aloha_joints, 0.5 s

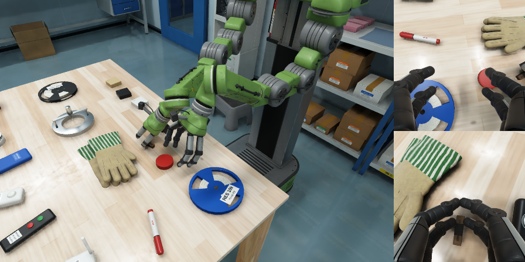R joints -24 57 23 13 113 103 -35, 733 -59 29, 34 -47 -81, -87 -49 -9, 0, tips 18 -5 147, 18 8 147, -18 14 147, -18 -13 147. L joints -1 27 55 41 147 114 -136, 731 171 127, 50 -8 -86, -18 -98 0, 79, tips 18 48 147, 18 -47 147, -18 -47 147, -18 47 147. Torso joints 558. Camera 1044 635 694, -49 -58 -65, -77 64 0
[-0.012, 0.475, 0.964, 0.717, 2.562, 1.993, -2.369, 0.63, 0.018, 0.048, 0.147, 0.018, -0.047, 0.147, -0.018, -0.047, 0.147, -0.018, 0.047, 0.147, -0.427, 0.987, 0.404, 0.229, 1.971, 1.797, -0.605, 0.00, 0.018, -0.005, 0.147, 0.018, 0.008, 0.147, -0.018, 0.014, 0.147, -0.018, -0.013, 0.147, 0.558]

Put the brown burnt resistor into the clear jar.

[-0.012, 0.473, 0.967, 0.718, 2.561, 1.995, -2.370, 0.63, 0.018, 0.049, 0.147, 0.018, -0.048, 0.147, -0.018, -0.048, 0.147, -0.018, 0.048, 0.147, -0.450, 0.618, 0.940, 0.305, 1.910, 1.914, -0.867, 0.00, 0.018, -0.003, 0.145, 0.018, 0.004, 0.144, -0.018, 0.008, 0.145, -0.018, -0.008, 0.145, 0.558]
